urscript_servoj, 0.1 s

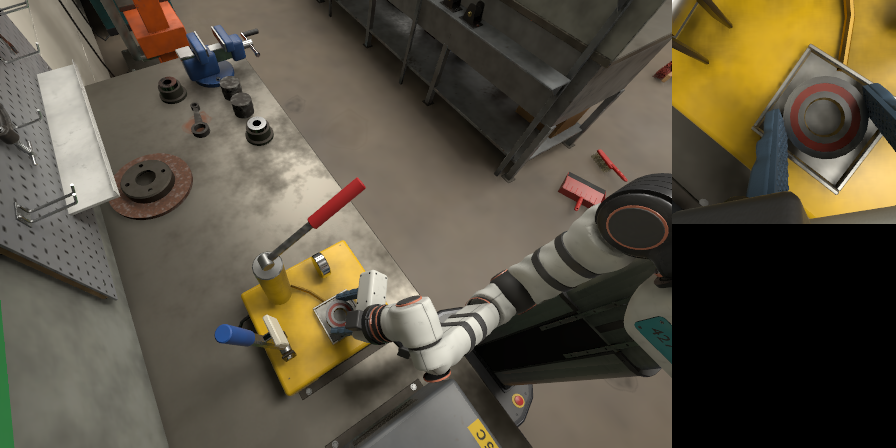R joints 10 2 105 -20 -87 36, 474 -307 95, 44 -37 -82, -64 -77 0, 61. Torso joints 849. Camera 559 -208 773, -27 -41 -87, -86 52 3
servoj([0.1692, 0.0377, 1.8344, -0.3446, -1.5189, 0.6333])
rq_move(94)
set_torso([0.849])

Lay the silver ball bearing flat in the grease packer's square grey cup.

servoj([0.1719, 0.0366, 1.8330, -0.3445, -1.5208, 0.6328])
rq_move(64)
